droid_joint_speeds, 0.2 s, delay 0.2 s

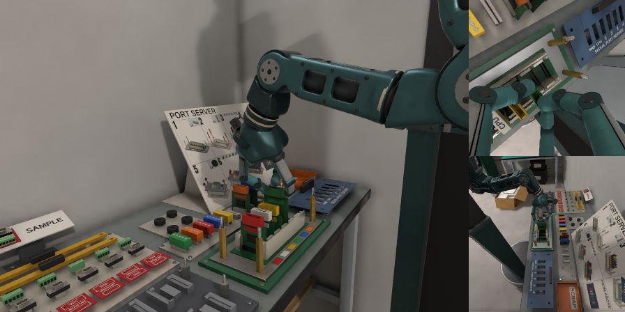R joints 65 -19 123 -1 -72 131, 117 -259 123, -43 -25 -87, -84 47 28, 23, tips 0 -26 152, -3 -2 138, -27 16 152. Torso joints 813. Base. Camera 415 270 320, -35 -91 -22, -93 37 -3

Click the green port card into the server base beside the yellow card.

[0.01, 0.01, -0.20, 0.01, 0.19, -0.01, 0.94, 0.000, 0.000, 0.000, 0.000, 0.000, 0.000, 0.000, 0.000, 0.000, -0.001, 0.000, 0.000, 0.00]
